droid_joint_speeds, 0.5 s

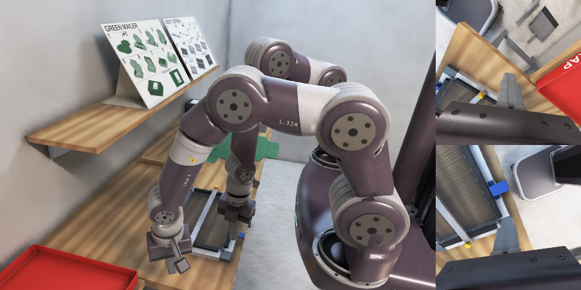R joints -35 37 21 119 -6 3 -37, 305 -19 80, 0 0 -100, -98 20 0, 0. L joints 0 22 51 84 26 23 -83, 426 152 92, 3 -17 -99, 86 51 -6, 0. Torso joints 826. Base. Camera 208 625 681, 21 -87 -44, -97 -26 4

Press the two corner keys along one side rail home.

[-0.15, 0.24, 0.04, -0.15, 0.18, -0.12, -0.34, 1.00, -0.28, 0.74, -0.38, -0.84, 0.01, 0.47, -0.27, 1.00, 0.000, 0.000, 0.000, 0.000]
